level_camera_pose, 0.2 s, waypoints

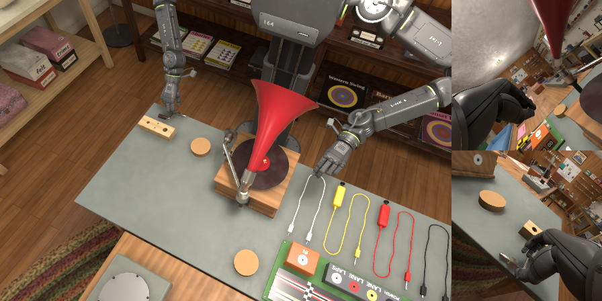R -183 946 782, 10 99 -4, -35 0 -94, 30, tips 13 18 104, 20 60 105, 5 60 105, -8 34 55, -18 33 50. L 298 759 386, -41 79 -46, 52 62 60, 0, tips 13 -35 104, 20 -41 105, 5 -41 105, -8 -35 51, -18 -34 46. Base. Camera 989, 3 85 52, 100 -3 0
R454736446510599496465500406030t500500500i500500500m500500500r500500500l500500500 L575690347459579454552562560000t500500500i500500500m500500500r500500500l500500500 B500500500

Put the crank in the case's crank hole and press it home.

R455744445510599496465500406030i500499500r501500500 Lt500497499i498502499m500501500
